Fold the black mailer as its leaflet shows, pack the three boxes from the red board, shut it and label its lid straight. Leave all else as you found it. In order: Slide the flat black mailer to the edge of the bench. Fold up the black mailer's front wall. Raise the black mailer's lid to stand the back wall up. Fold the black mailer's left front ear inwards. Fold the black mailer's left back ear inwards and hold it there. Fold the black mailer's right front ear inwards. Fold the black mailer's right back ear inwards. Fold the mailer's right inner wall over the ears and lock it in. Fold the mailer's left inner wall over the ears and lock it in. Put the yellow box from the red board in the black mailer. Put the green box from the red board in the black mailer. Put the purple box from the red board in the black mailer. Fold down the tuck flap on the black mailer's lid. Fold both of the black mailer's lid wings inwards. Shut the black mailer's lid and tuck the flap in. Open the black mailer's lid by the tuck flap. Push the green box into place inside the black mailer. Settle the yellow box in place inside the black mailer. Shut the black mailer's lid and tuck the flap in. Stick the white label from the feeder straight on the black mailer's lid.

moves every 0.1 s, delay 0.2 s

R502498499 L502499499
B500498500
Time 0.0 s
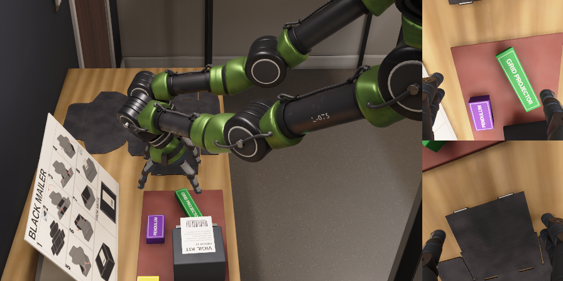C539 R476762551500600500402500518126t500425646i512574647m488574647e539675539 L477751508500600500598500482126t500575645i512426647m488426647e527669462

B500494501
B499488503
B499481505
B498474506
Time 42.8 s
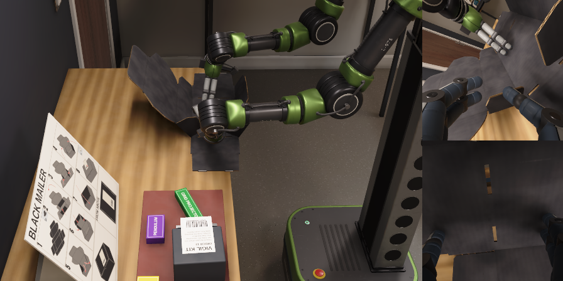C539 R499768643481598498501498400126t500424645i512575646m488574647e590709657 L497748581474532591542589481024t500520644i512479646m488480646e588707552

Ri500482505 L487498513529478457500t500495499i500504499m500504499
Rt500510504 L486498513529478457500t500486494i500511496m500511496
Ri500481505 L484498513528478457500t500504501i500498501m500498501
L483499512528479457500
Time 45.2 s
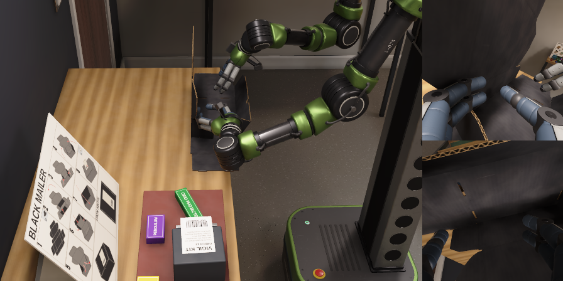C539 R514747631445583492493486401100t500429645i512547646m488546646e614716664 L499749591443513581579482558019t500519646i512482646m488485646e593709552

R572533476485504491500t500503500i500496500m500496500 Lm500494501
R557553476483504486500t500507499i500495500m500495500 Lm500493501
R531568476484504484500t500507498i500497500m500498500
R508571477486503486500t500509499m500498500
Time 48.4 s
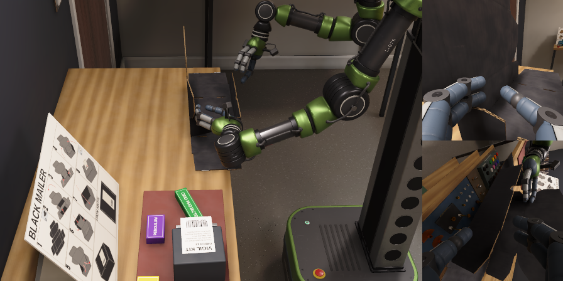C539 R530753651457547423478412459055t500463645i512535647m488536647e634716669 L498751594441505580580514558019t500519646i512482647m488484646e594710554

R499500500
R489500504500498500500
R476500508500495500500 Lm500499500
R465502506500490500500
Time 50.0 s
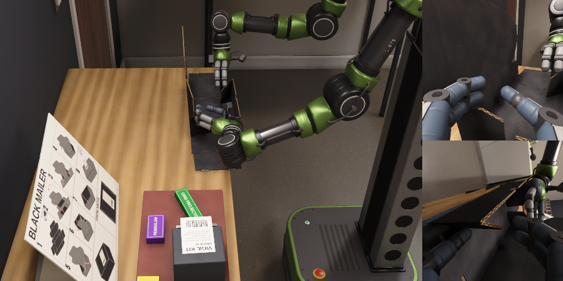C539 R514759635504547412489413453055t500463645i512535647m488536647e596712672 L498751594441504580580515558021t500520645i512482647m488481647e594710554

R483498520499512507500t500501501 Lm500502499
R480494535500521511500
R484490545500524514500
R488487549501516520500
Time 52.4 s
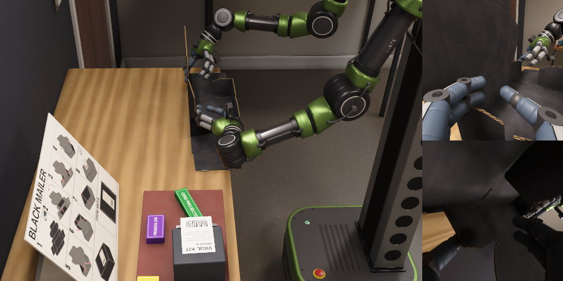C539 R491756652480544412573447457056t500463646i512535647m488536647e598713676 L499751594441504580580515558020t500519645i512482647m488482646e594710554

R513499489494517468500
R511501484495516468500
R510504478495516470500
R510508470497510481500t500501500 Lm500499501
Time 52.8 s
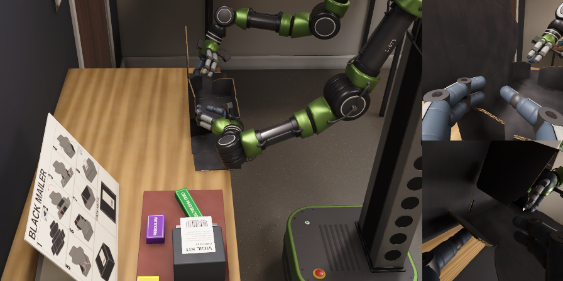C539 R495756650479543412545424452056t500463646i512535647m488536647e600713675 L499751594441504580580515558020t500519645i512482647m488482646e594710554

R510511463499503496500t500501500
R504511458502497509500 Lt500502501
R496509457503494516500
R493505466503495514500
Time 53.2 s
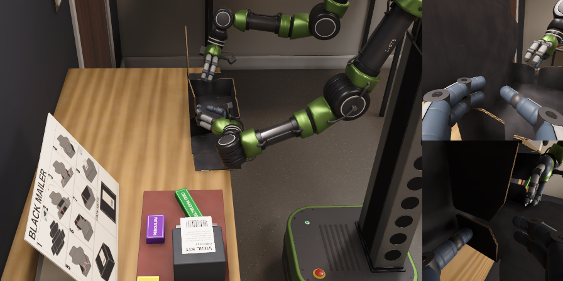C539 R498757642478544413520415452055t500464646i512535647m488536647e599713673 L499751594441504580580515558020t500519645i512482647m488482647e594710554

R495503481502497508500
R501500503500501498500
R507497522497504490500
R506493536496506484500 Lt500501500
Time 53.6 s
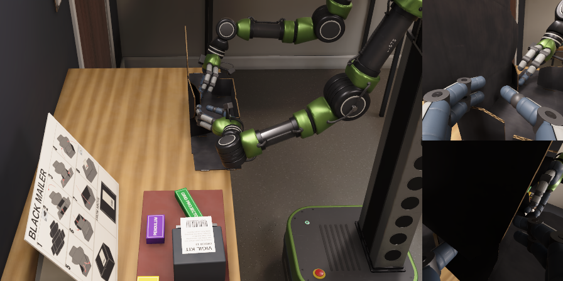C539 R497760631477544413534420450055t500464646i512535647m488536647e601714671 L499751594441504580580515558021t500520646i512482647m488482647e594710554

R501489544496507482500
R502487555495508484500t500499500 Lt500501499m500500499
R510488566493509487500
R527491571492509489500
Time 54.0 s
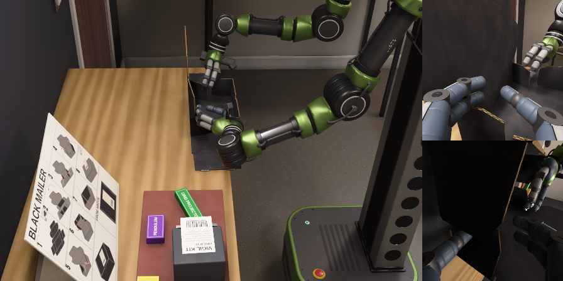C539 R499758639478544413521415452054t500464646i512535647m488536647e600714673 L499751594441504580580515558021t500520646i512482647m488481647e594710554

R543493569491509491500
R557495561491509492500
R567499553491509492500
R570511545492509492500 Lt500502501
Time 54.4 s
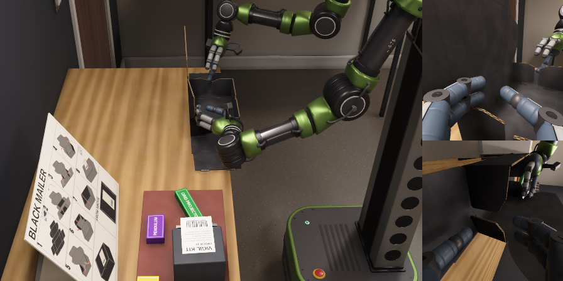C539 R507755662474539412504409459055t500463645i512535647m488536647e606715677 L499751594441504580580515558020t500519645i512482647m488482646e594710554

R568525539492509492500 Lm500500501
R554546529493507493500
R537563519495505495500 Lm500501501
R516576510497503497500 Lm500501500
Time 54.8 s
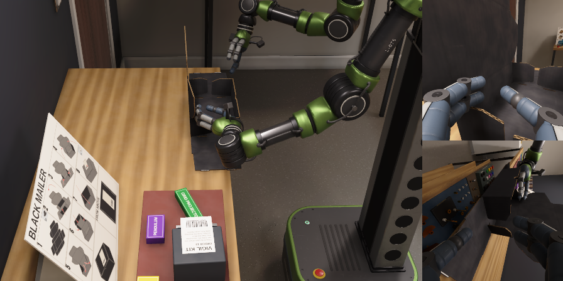C539 R525757674469534411495406466055t500463645i512535647m488536647e616716675 L499751594441504580580515558021t500519645i512482647m488481646e594710554

R499581503
R476570499
R457554496 Lt500501500m500501500
R458533496
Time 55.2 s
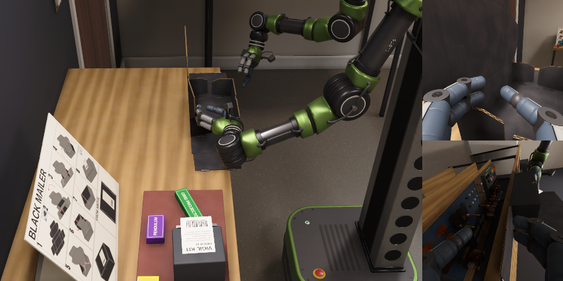C539 R533777679466530411490405472055t500463645i512535647m488536647e617716676 L499751594441504580580515558021t500519646i512482647m488482647e594710554

R472517496
hold
hold
R499500499
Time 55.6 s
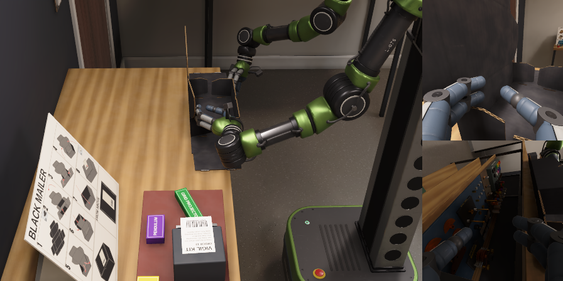C539 R522790678466530411490405472055t500463645i512535647m488536647e603713684 L499751594441504580580515558020t500519646i512482647m488482647e594710554

hold
Lm500501499
hold
R501499499
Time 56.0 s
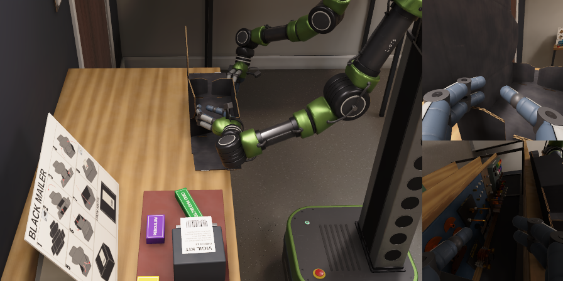C539 R521791678466531411489405471055t500463645i512535647m488536647e602713684 L499751594441504580580515558020t500519646i512482647m488482647e594710554

R501496499
R501485502502500499500 Lm500499500
R500471506504500499500
R499456509512498496500
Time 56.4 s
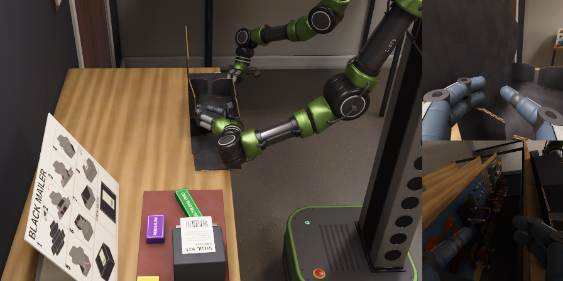C539 R521791678466531411489405471055t500463645i512535647m488536647e602713684 L499751594441504580580515558020t500519646i512482647m488483646e594710554

R500444510520495494500 Lm500499501
R497436506527487495500m500499499
R495433501531479498500 Lm500499501
R490437491527471503500
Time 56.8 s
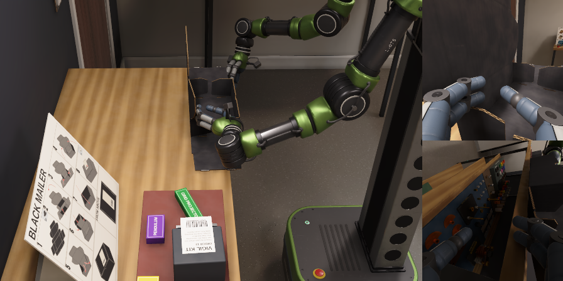C539 R521780680469540414487408462055t500463645i512535647m488536647e607715681 L499751594441504580580515558020t500519646i512482647m488482646e594710554

R486443481520468507500t500498500i500502500m500504500
R479453470508473507500m500505500
R472462462497481505500t500497500i500503500m500506500 Lm500505499
R467473455488493502500i500503500m500507500
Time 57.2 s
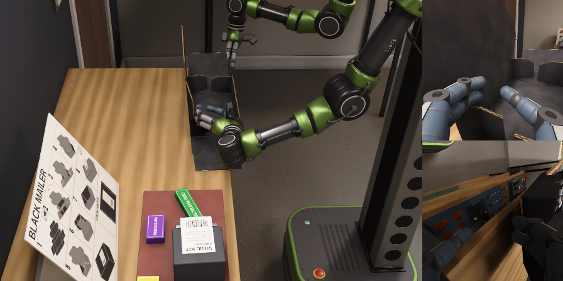C539 R520762680488564424499423436054t500463645i512536647m488534646e606715678 L499751594441504580580515558022t500519646i512482647m488478648e594710554

R463480450482503500500t500497500i500503500m500507500 Lm500506499
R463488450478510499500t500497500i500503500m500507500 Lm500505499
R464492452476512500500t500498500i500502500 Lm500504499
R472494452471510500500
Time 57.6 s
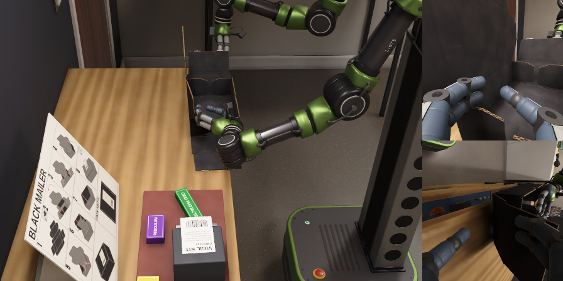C539 R510752668497559419511420441062t500460645i512539646m488539646e597712679 L499751594441504580580515558021t500519646i512482647m488481647e594710554

R480493453469506502500t500498500i500504500
R490493458482504502500i500505500m500499500 Lm500501500
R496494466502503502500t500498500i500505500 Lm500500499
R500496472522503501500i500504500 Lm500499500
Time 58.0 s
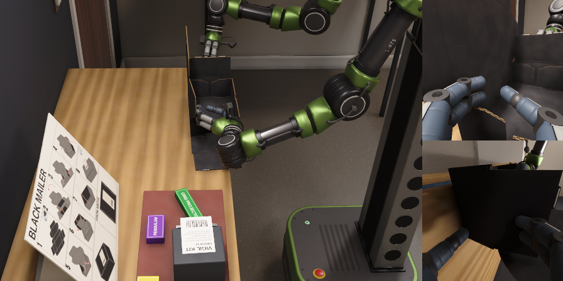C539 R500749653487534407507407465067t500458645i512540646m488544646e592711679 L499751594441504580580515558019t500519646i512482647m488484646e594710554

R502498475534502501500 Lt500501499
R502501478541501501500i500502501 Lm500498501
R501503480544500502500t500502500i500499501m500497501 Lt500501500
R501506483545500503500t500506499i500495500m500496500
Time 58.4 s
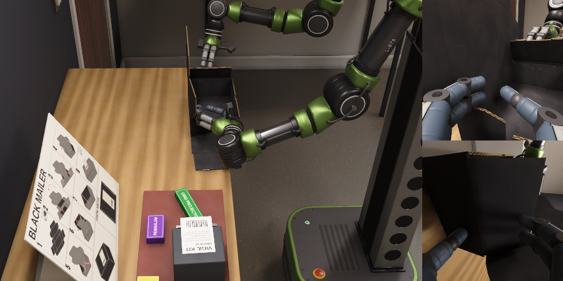C539 R499748644485542411507410456070t500456645i512543646m488543646e594712675 L499751594441504580580515558019t500519645i512482647m488484646e594710554

R501508485545500503500i500494500m500496500
R501510488542501505500t500506500i500494500m500496500 Lm500498501
R501510491539502507500t500506500i500494500m500496500
R501511493536502510500t500506500i500494500m500496500 Lt500502501
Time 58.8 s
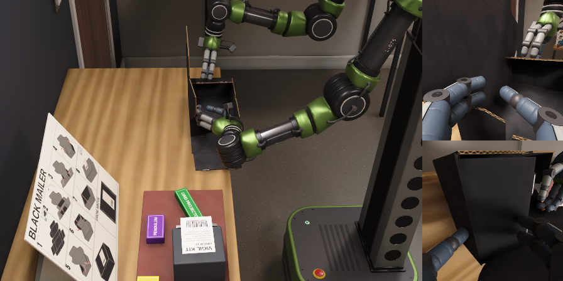C539 R499751639485577438507438422065t500459645i512542646m488540646e593712668 L499751594441504580580515558019t500519645i512482647m488483646e594710554

R501511496533502511500 Lm500498500
R501511497530503511500t500506500i500495500m500497500
R501510499527504511500t500507500i500494500m500496500 Lm500498500
R501510500525505510500t500507499i500493499m500495499
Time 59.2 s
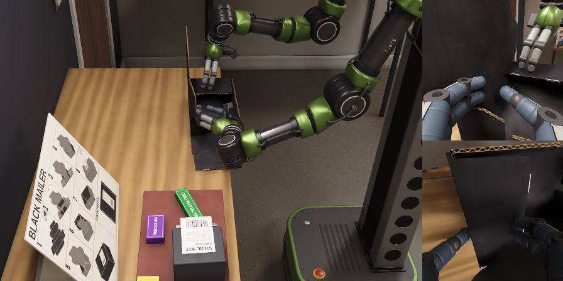C539 R499754638478593472508473404057t500462645i512538647m488536646e594711661 L499751594441504580580515558020t500519646i512482647m488483647e594710554

R501509501523506510500t500508499i500493499m500494499
R501508502521507510500i500493499
R501507502518507510500t500507500m500497500 Lt500502500
R502506502509504511500t500507499i500493499m500497500
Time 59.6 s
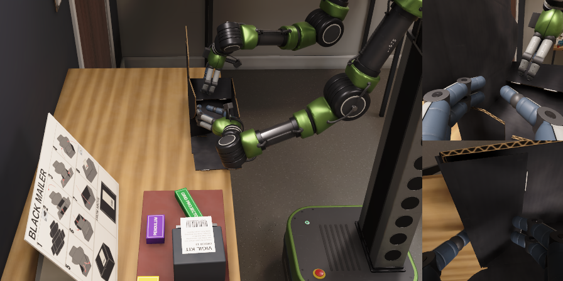C539 R499757638468595499505500400048t500467645i512534646m488531646e595711657 L499751594441504580580515558020t500519646i512482647m488482646e594710554

R502506502500500512500t500508499i500492500m500496500
R503509502500500515500t500509498i500492499m500495499 Lm500497501
R503512502504503517500t500510498i500492499m500495499
R503514502507505518500t500511498i500492499m500495499
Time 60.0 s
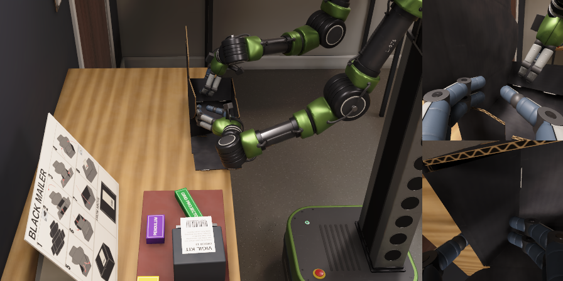C539 R499758639459590513499514401041t500470645i512530646m488527646e597712656 L499751594441504580580515558020t500519646i512482647m488483646e594710554

R502515501506505518500t500512497i500493499m500495499 Lt500501500
R502513501504503515500t500513497i500493499m500495499 Lt500501499
R502509501501501512500t500514496i500494499m500495499
R501506501499500507500t500514496i500495499m500495499
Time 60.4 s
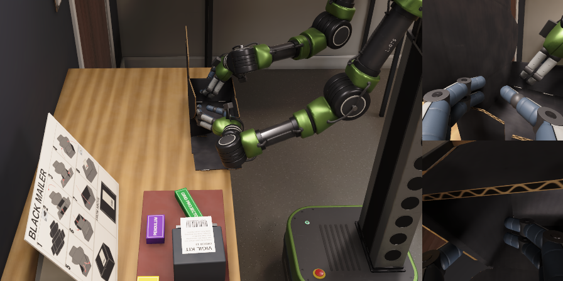C539 R499761640444581518493518402031t500474644i512523645m488521645e602713657 L499751594441504580580515558021t500519646i512482647m488482647e594710554

R501504501498499504500t500515496i500495499m500495499
R501503501498498501500t500515496i500494499m500495499
R501503501498498500500t500515496i500493499 Lt500502501
R500503500498498499500t500516495i500492498m500496499 Lt500502501
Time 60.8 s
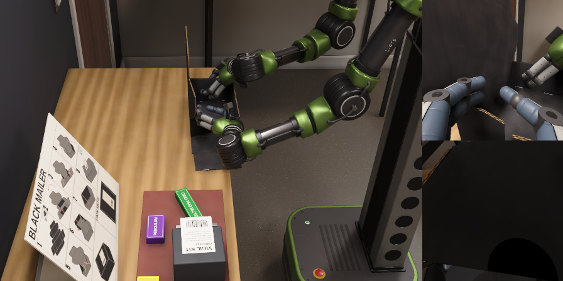C539 R499762641436574520490517402022t500478643i512520645m488515643e605714658 L499751594441504580580515558020t500518645i512482647m488482647e594710554

R500503500498498499500i500491498m500495499 Lt500502501m500499501
R500504500498498499500t500516494i500490497m500494498
R500504501498498499500t500517494i500489497m500493498 Lm500499500
R500504501498498499500t500518494
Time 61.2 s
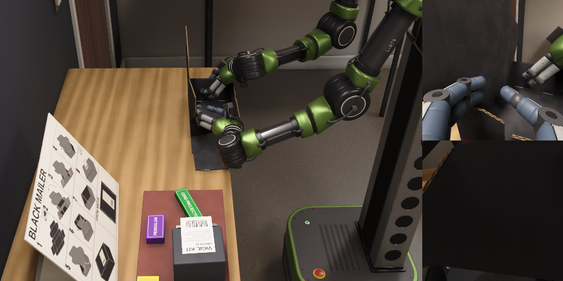C539 R499762641436575516493515401020t500479644i512519645m488514644e607715660 L499751594441504580580515558021t500520645i512482647m488481647e594710554

R500504501498498499500t500518493i500488496m500492497 Lm500500499
R500504501498498499500t500518493i500487496m500491496
R500504501498498499500t500519493m500490496
R500505501498498499500t500519492i500486495m500489495
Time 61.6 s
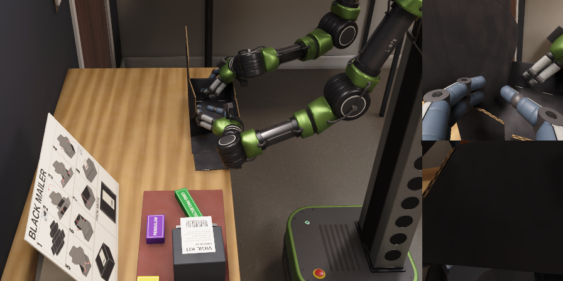C539 R499762641435575513494513401020t500480643i512520645m488515644e608715661 L499751594441504580580515558021t500520646i512482647m488482647e594710554

R500505501498498499500 Lt500501500m500499501
R500505501497498499500t500520492i500485495m500487495
R500505502497498499500t500520492i500484494m500487494
R500505502498498499500
